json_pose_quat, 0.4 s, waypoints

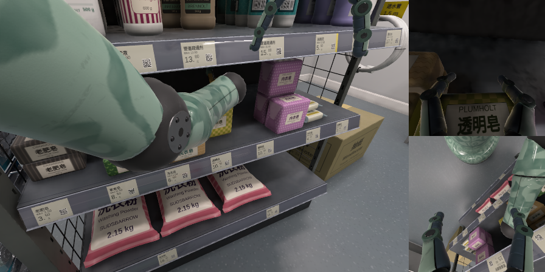R 365 19 274, 0 0 -100, 0 100 0, 83, tips 0 -50 96, 0 49 97. L 617 224 91, 69 57 -45, 65 -76 4, 55, tips 0 33 96, 0 -33 97. Camera 125 33 303, 78 31 -54, 37 -93 0
{"right": {"position": [0.365, 0.019, 0.274], "rotation": [0.001, 0.000, -1.000, 0.001], "gripper": 0.083, "thumb": [0.000, -0.050, 0.096], "index": [0.000, 0.049, 0.097]}, "left": {"position": [0.617, 0.224, 0.091], "rotation": [0.164, -0.794, -0.305, -0.499], "gripper": 0.055, "thumb": [0.000, 0.033, 0.096], "index": [0.000, -0.033, 0.097]}}

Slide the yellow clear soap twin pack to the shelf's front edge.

{"right": {"position": [0.365, 0.018, 0.274]}, "left": {"position": [0.581, 0.185, 0.091], "rotation": [0.196, -0.786, -0.324, -0.489], "index": [0.000, -0.033, 0.096]}}
